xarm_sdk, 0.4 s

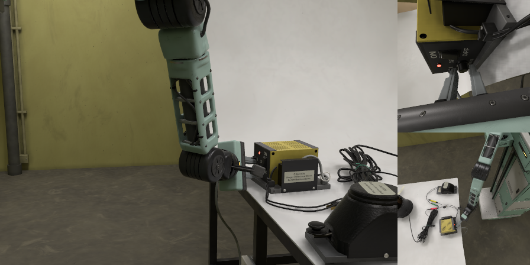R 623 458 39, 67 69 -26, -2 -34 -94, 22. Camera 310 -591 326, 17 97 -18, 99 -17 0
arm.set_servo_cartesian([623.3, 458.2, 39.1, -105.6, -12.4, -40.8])
arm.set_gripper_position(172)

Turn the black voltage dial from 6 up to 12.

arm.set_servo_cartesian([625.0, 457.6, 39.6, -100.2, -3.0, -42.5])
arm.set_gripper_position(0)
